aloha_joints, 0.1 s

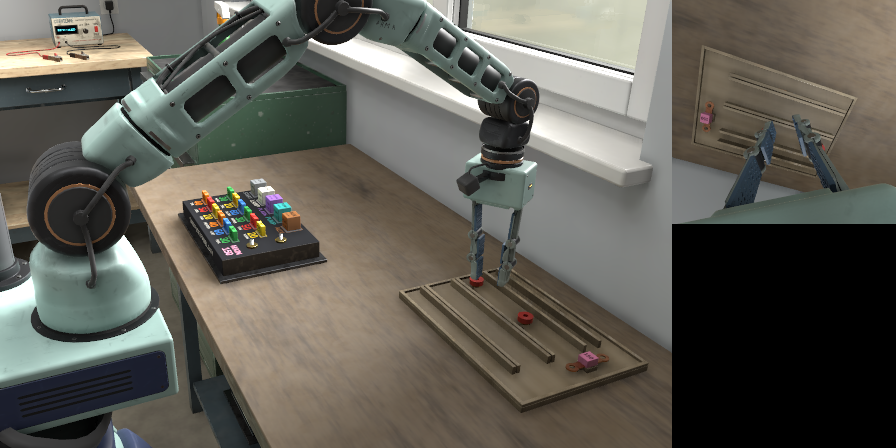R joints 5 50 11 74 -11 58 -25, 636 12 114, -1 -1 -100, -54 84 -1, 33. Torso joints 370. Base. Camera -15 -785 645, 39 82 -41, 91 -42 0
[0.084, 0.867, 0.186, 1.283, -0.184, 1.015, -0.434, 0.24, 0.370, 0.000, 0.000, 0.000]

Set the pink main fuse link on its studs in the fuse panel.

[0.138, 0.920, 0.155, 1.174, -0.163, 1.062, -0.421, 0.24, 0.370, 0.000, 0.000, 0.000]
